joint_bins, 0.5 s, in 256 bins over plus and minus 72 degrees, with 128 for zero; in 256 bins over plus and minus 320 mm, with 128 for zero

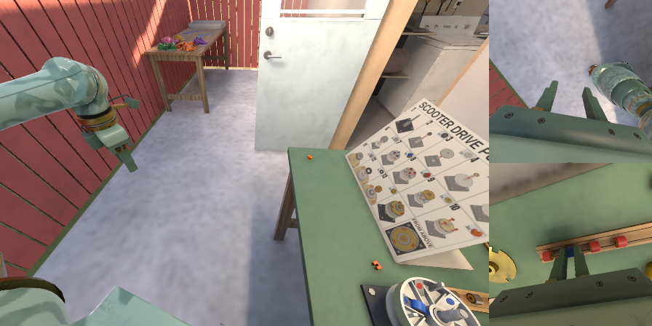R joints 89 54 -104 43 128 -85 -91, 537 -562 32, 1 0 -100, -97 -23 -1, 14. L joints 68 90 -55 117 131 -116 -134, 369 450 182, 1 1 -100, -34 -94 -1, 48. Torso joints 323. Base. Camera 149 29 522, 67 25 -70, 35 -94 0

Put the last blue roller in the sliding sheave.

154 154 119 176 123 114 149 0 128 128 128 128 128 128 128 111 128 128 128 128
